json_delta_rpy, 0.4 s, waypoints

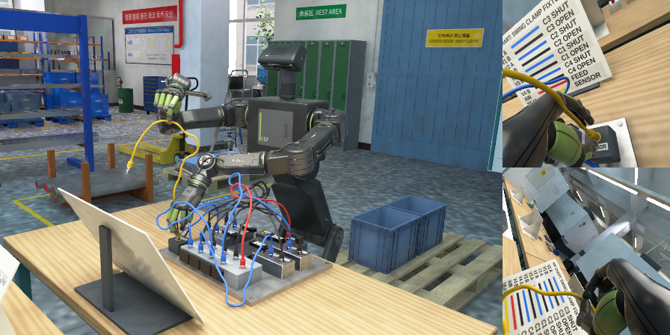R 636 -16 428, 57 23 -79, 56 60 57, 0, tips 18 36 107, 19 51 108, 7 45 63, -10 43 56, -22 42 51. L 610 0 93, 9 -8 -99, -98 -18 -7, 24, tips 15 -28 124, 24 -66 125, 6 -69 126, -10 -40 66, -21 -39 60. Base. Camera 1553 1012 612, -77 -60 -23, -62 79 3

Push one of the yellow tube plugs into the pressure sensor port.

{"right": {"position": {"x": -0.4, "y": -0.5, "z": -0.2}, "rotation": {"roll": 0.0, "pitch": 0.0, "yaw": 0.2}, "thumb": {"thumb_x": 0.7, "thumb_y": 7.0, "thumb_z": -3.5}, "index": {"index_x": 1.0, "index_y": -6.8, "index_z": -4.2}, "middle": {"middle_x": 0.0, "middle_y": -0.3, "middle_z": 0.6}, "ring": {"ring_x": -0.1, "ring_y": 0.3, "ring_z": -0.2}, "little": {"little_x": 0.4, "little_y": -0.2, "little_z": 0.5}}, "left": {"position": {"x": -0.6, "y": 5.8, "z": 31.9}, "grip": 0.37, "thumb": {"thumb_x": 0.0, "thumb_y": 6.5, "thumb_z": 1.0}, "index": {"index_x": 0.0, "index_y": -5.5, "index_z": 0.5}, "middle": {"middle_x": 0.0, "middle_y": -2.4, "middle_z": -0.4}, "ring": {"ring_x": -0.8, "ring_y": -0.1, "ring_z": 0.1}, "little": {"little_x": 0.3, "little_y": 0.1, "little_z": -0.1}}, "base": {"forward": -0.1, "left": 0.1, "turn_left": 0.0}}
